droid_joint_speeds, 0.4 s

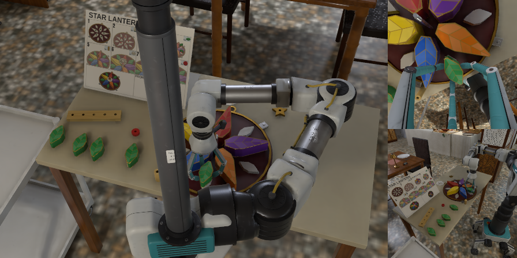R joints 94 43 -93 123 -93 88 73, 376 -89 62, 0 -1 -100, -99 -13 0, 46, tips 0 -28 199, 26 15 200, -26 15 200. Torso joints 291. Base. Camera -444 -27 1304, 63 -3 -78, -9 -99 -4

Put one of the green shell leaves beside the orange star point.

[-0.01, 0.00, 0.00, 0.00, -0.01, 0.00, 0.00, 0.82, 0.000, 0.000, 0.000, 0.000, 0.000, 0.000, 0.000, 0.000, 0.000, 0.000, 0.000, 0.000, 0.000]
